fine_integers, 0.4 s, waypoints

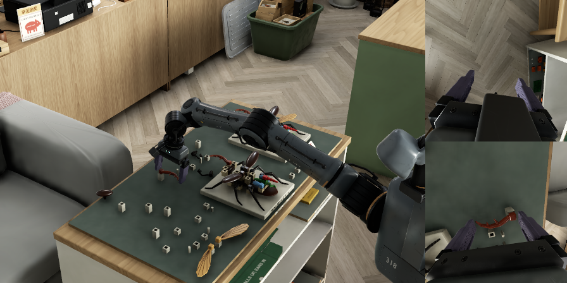R 300 -864 895, 4 -13 -99, 39 -91 14, 93. L 462 -37 707, 0 0 -100, 0 -100 0, 94. Base. Camera 1135 634 2110, -47 -70 -54, -84 55 2
30011,-86400,89451,29453,6012,241,9295,46179,-3675,70668,-31412,1,-2,9400,0,0,0

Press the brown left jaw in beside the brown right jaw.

30020,-86469,89126,29454,6009,235,5295,46180,-3683,70666,-31410,3,6,9400,2,12,2
